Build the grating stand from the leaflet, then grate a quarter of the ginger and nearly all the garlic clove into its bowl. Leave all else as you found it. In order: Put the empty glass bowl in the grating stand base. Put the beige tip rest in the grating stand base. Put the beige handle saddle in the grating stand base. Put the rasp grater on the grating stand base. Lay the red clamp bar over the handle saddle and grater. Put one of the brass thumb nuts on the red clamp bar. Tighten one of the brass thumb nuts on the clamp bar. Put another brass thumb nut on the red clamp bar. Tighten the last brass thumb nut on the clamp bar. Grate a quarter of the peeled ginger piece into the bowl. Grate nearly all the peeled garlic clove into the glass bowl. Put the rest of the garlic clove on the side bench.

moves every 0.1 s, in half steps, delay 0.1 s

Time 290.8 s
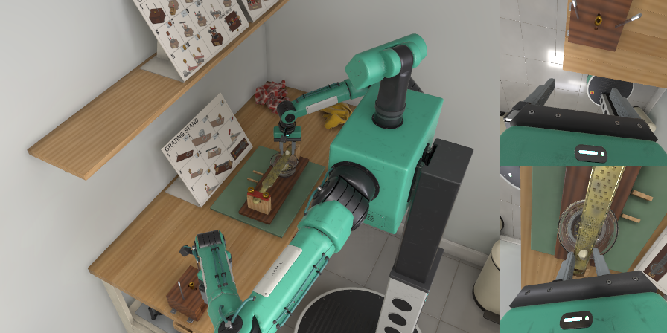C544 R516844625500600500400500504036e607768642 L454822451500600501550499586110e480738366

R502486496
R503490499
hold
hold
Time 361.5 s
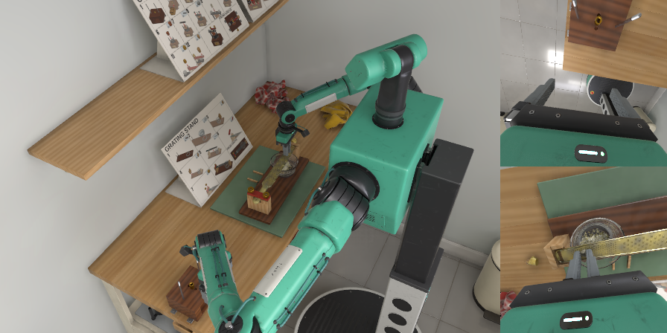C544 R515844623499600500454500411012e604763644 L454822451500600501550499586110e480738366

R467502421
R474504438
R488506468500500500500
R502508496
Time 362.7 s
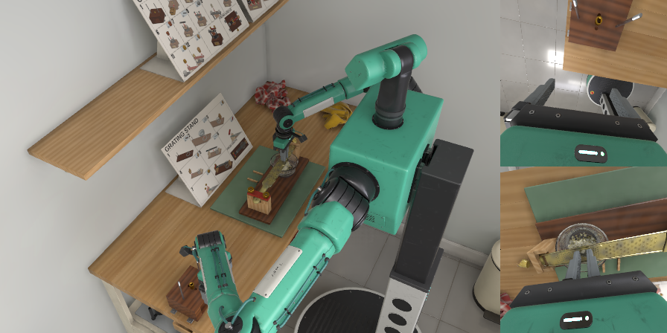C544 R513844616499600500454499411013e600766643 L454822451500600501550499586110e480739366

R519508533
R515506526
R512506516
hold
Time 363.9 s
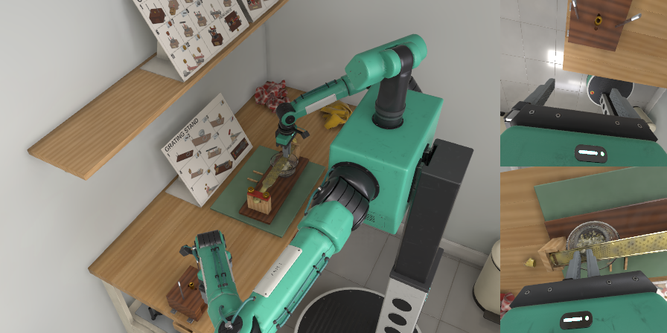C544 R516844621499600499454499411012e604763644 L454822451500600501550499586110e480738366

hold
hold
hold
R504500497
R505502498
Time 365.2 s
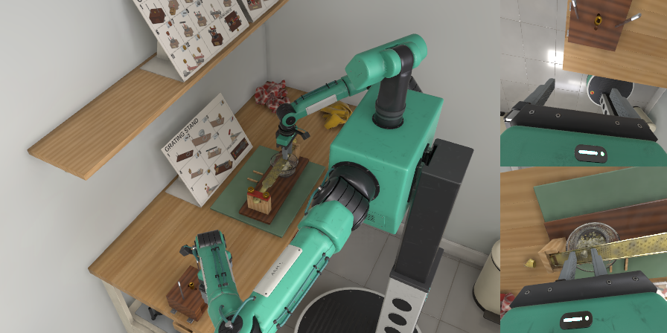C544 R516844621499600500454500411029e604763644 L454822451500600501550499586110e480738366

hold
hold
hold
hold
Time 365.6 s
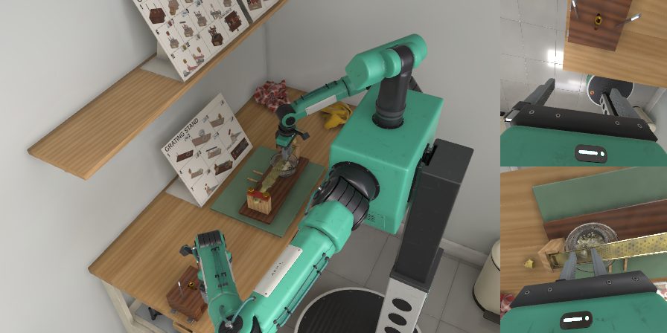C544 R516845620499600500454499411029e603763644 L454822451500600501550499586110e480739366

R499506493
R500504491
R501502494
R501500498
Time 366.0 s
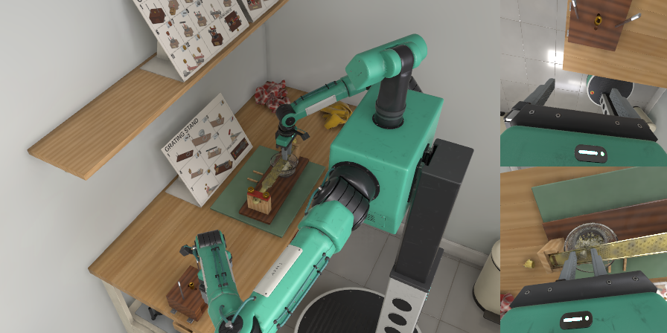C544 R516845620499600500454499411029e603764644 L454822451500600501550499586110e480739366

hold
hold
R502500501500500500490
hold
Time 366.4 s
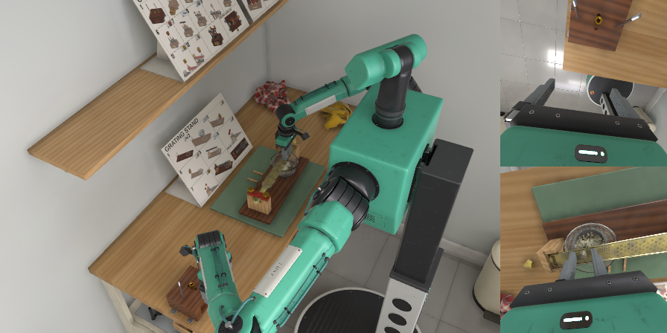C544 R515845620500600499454499411029e603764644 L454822451500600501550499586110e480738366

hold
hold
R501500498499500502493
hold
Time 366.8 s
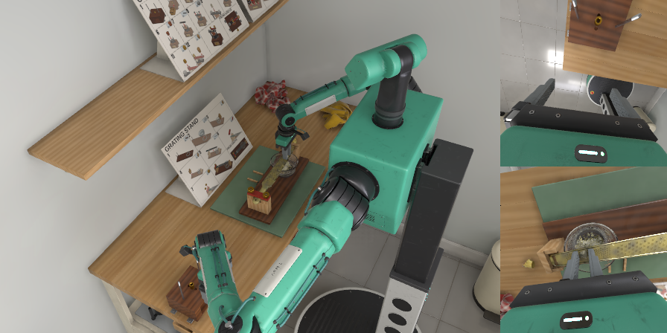C544 R515845620500600500454499411019e603764644 L454822451500600501550499586110e480738366

hold
R503502499
hold
hold
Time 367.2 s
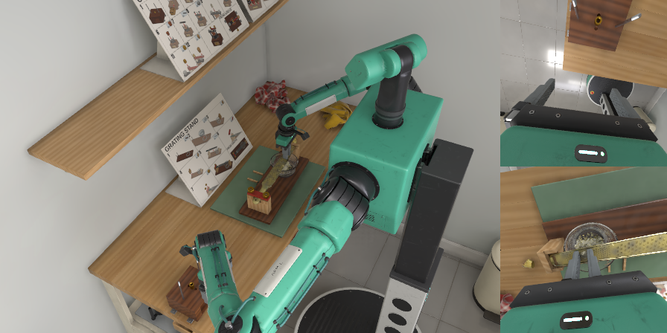C544 R515844620499600499454499411015e603763644 L454822451500600501550499586110e480738366

R503498499
R503494499
R503490499
R501490498
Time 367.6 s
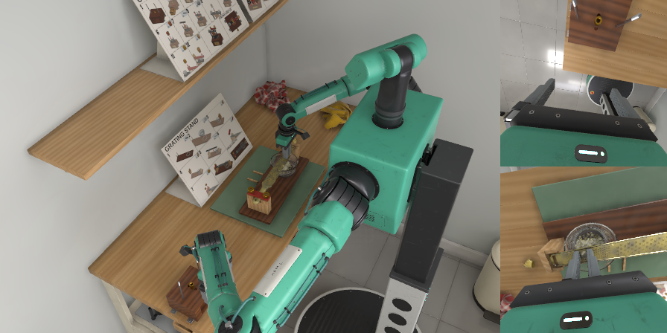C544 R516844620499600499454499411013e603763644 L454822451500600501550499586110e480738366

hold
R502496501
hold
hold
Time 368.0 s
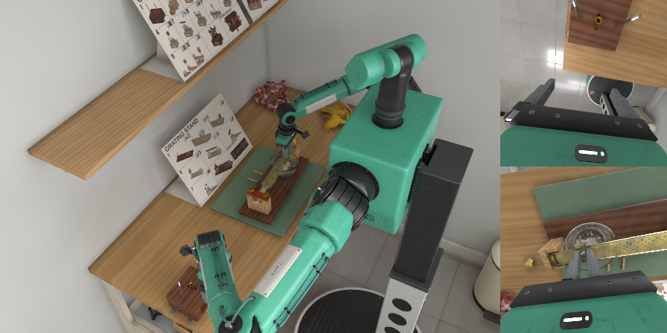C544 R515843620499600499454499411013e604763644 L454822451500600501550499586110e480738366

R506488506
R510478515
R515476524
R519480533
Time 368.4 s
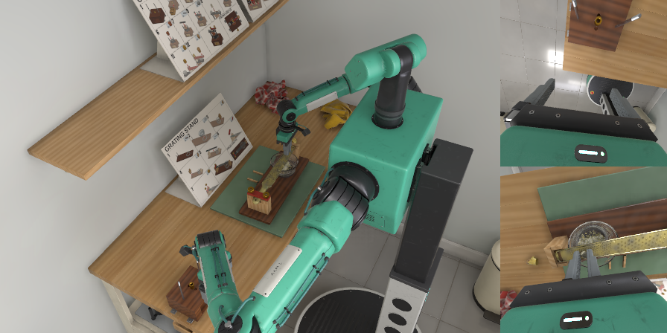C544 R517840622499600499454499411013e605761645 L454822451500600501550499586110e480738366

R521484541500502500500
R519490549500508500500
R505502557501522498500
R491514563501534498500
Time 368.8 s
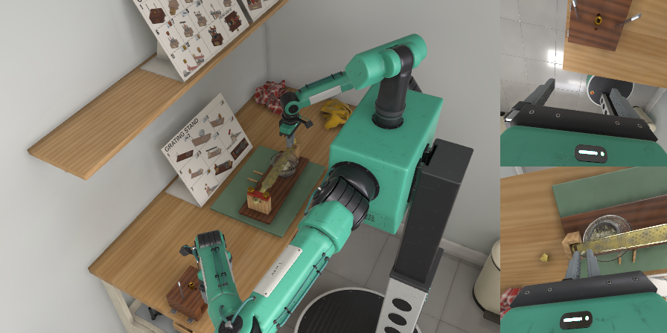C544 R520838631499600499450499413013e610758646 L454822451500600501550499586110e480738366

R480520567502544501500
R476524569502550501500
R476524569500552500500
R475524568500550500500
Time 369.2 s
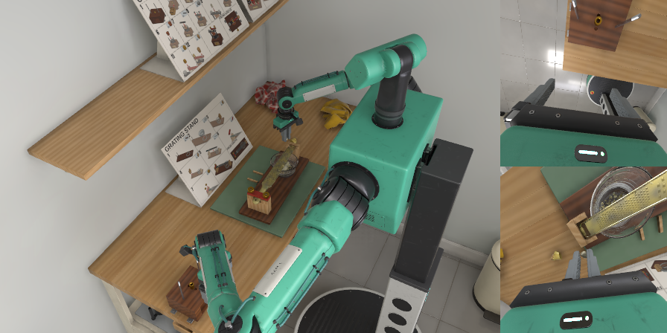C544 R516842644500600500428499431013e607760645 L454822451500600501550499586110e480738366

R475524568503550499500
R475526568503550499500
R477532560502544501500
R479538552502538501500
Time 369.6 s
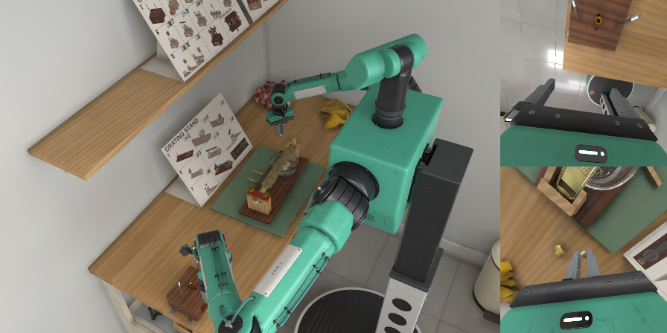C544 R510848660500600499406500466013e599764643 L454822451500600501550499586110e480738366

R483544541502532501500
R485548533502526501500
R487552529502522501500
R489552526503520499500
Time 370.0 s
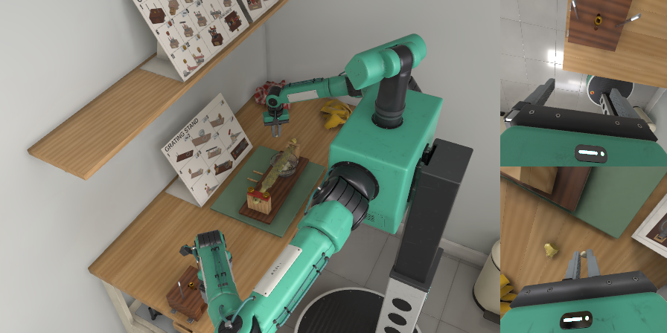C544 R506858669500600499401500487013e590769640 L454822451500600501550499586110e480738366

R491542516503512499500
R497530505502504501500
R502522501e481506492
R503518499
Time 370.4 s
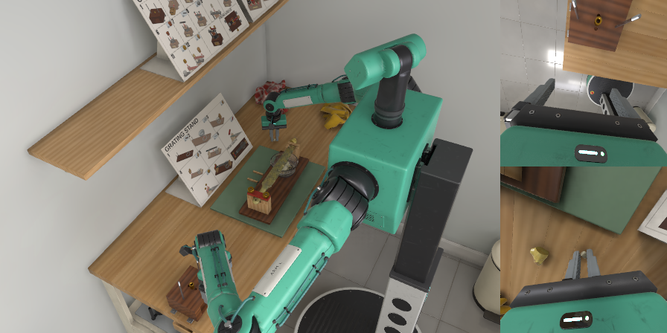C544 R504867672500600500400500495013e582774636 L454822451500600501550499586110e480738366

R500510500
hold
hold
hold
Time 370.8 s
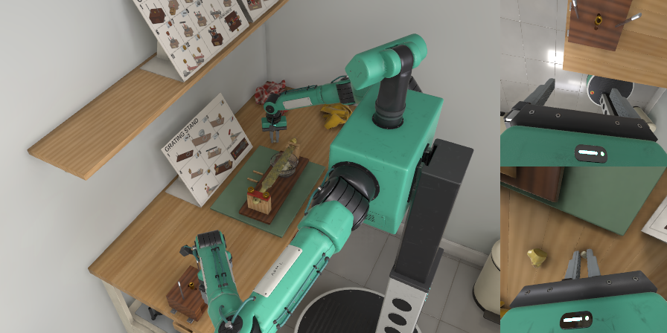C544 R504868672500600500400500495014e581774635 L454822451500600501550499586110e480738366

R503502499500500500515
hold
hold
hold
hold
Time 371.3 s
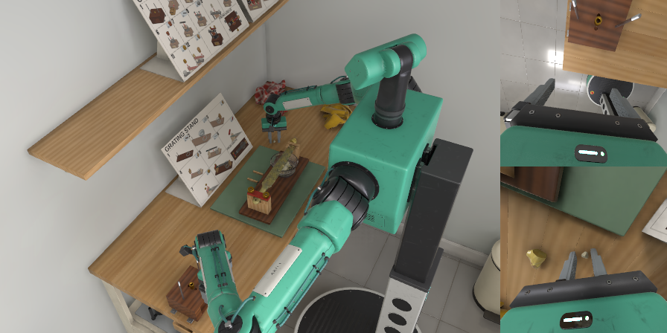C544 R504869672500600500400500495029e581774635 L454822451500600501550499586110e480738366

R503488499
R503476499
R501458498
R501442498
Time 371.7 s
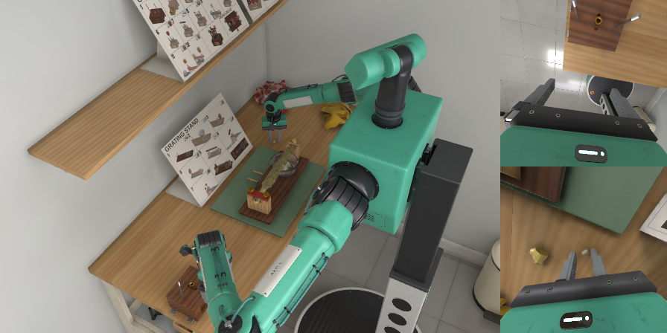C544 R504866672500600500400500495029e582773636 L454822451500600501550499586110e480738366

R502424501
R501412498
R506408497
R516410495498502499531
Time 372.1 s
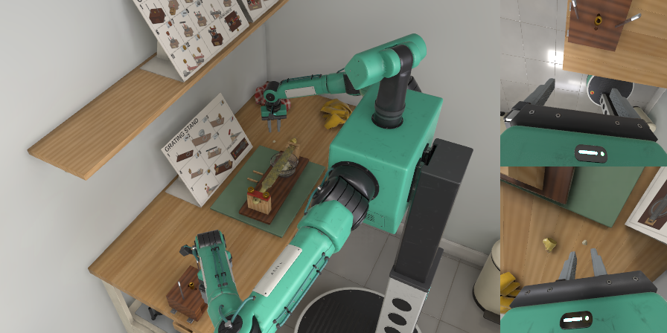C544 R504852672500600501400500495029e588767641 L454822451500600501550499586110e480738366

R532418492e547458523
R549424485
R566430483
R575436479
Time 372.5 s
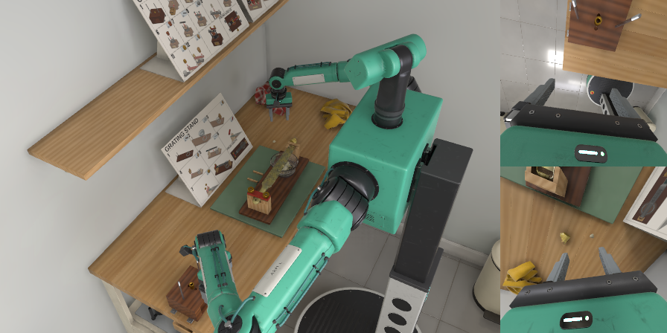C544 R510835670500600500400500496060e599759646 L454822451500600501550499586110e480738366

R577442480
R569446481
R551460486
R533474490
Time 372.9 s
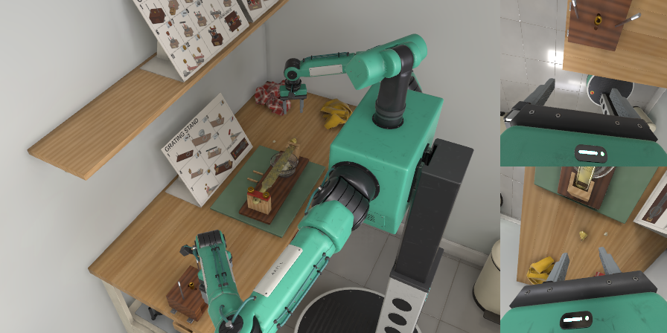C544 R526821666500600500400500496060e616750648 L454822451500600501550499586110e480738366

R516488495
hold
hold
hold
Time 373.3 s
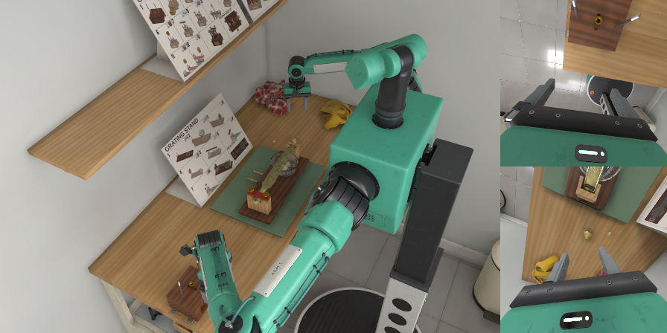C544 R529819666500600500400500496060e620748648 L454822452500600501550499586110e480739366

hold
hold
hold
hold
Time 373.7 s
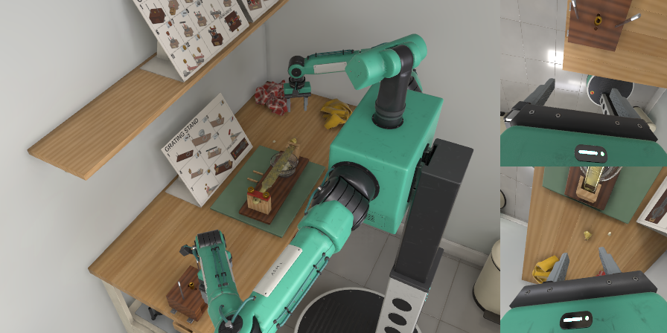C544 R529819666501600500400501496060e620748648 L454822452500600501550499586110e480738366

hold
hold
hold
hold
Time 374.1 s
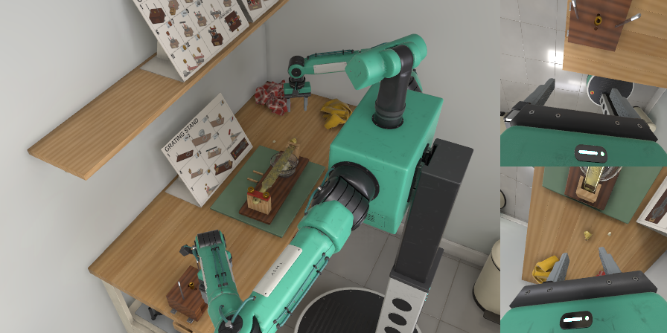C544 R529819666501600500400501496060e620748648 L454822452500600501550499586110e480738366

done
